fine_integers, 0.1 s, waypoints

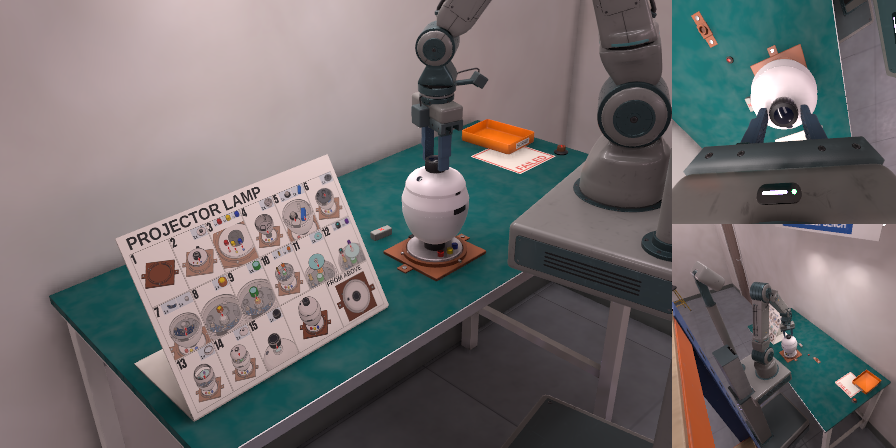R 375 126 214, 0 0 -100, -89 45 0, 47. Base. Camera -319 1230 790, 58 -66 -48, -77 -63 -5
37516,12625,21411,-16483,26729,-76,4662,0,0,0

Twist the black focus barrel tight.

37526,12602,21434,-19666,24476,-73,4662,1,2,-2
